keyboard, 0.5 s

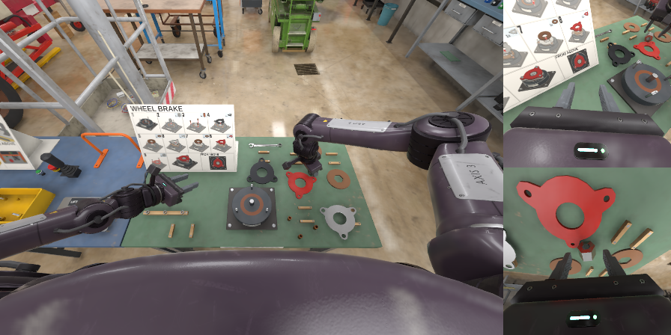R 261 649 409, 37 91 17, -41 0 91, 60. L -228 570 305, 50 59 64, 79 0 -62, 46. Base. Head 0 57. Camera 707, 0 84 54, 100 0 0

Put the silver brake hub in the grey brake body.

R> d14 f35 w6 q2
